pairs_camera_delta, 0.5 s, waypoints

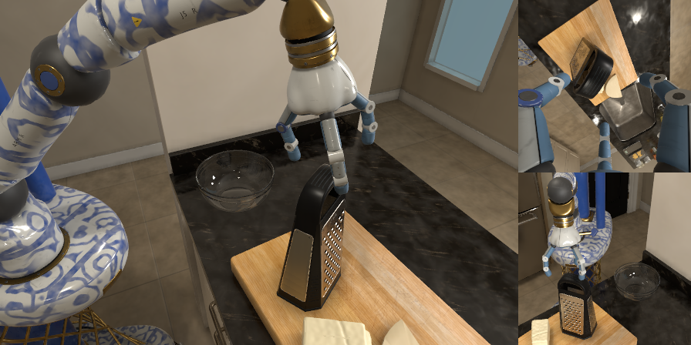R 107 -23 508, 27 77 57, 83 12 -55, 111, tips 0 -63 147, 55 32 146, -55 32 146. Camera 650, -1 -79 -61

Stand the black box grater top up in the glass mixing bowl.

position x=+8 y=+1 z=+1 rotation rx=+0.6 ry=+3.1 rz=+1.8 grip=+1 thumb thumb_x=+0 thumb_y=+0 thumb_z=+0 index index_x=+0 index_y=+0 index_z=+0 middle middle_x=+0 middle_y=+0 middle_z=+0
